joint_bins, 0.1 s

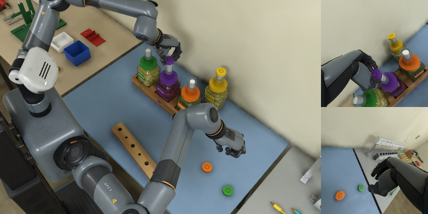R joints 112 112 -101 129 73 -84 82, 500 -419 250, -1 0 -100, 71 -70 -1, 26, tips 17 26 124, 25 68 124, 6 68 125, -13 40 66. L joints 129 54 -107 90 -81 62 -120, 582 17 270, 0 0 -100, -100 0 0, 35, tips 16 -20 123, 26 -70 125, 6 -72 125, -13 -42 57. Torso joints 549. Base. Camera -1 -706 1207, 35 47 -81, 81 -58 1

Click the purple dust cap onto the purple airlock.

128 128 128 128 128 128 128 68 128 128 128 128 128 128 128 128 128 128 128 128 128 128 128 128 128 128 128 54 128 128 128 128 128 128 128 128 128 128 128 128 128 128 128 128
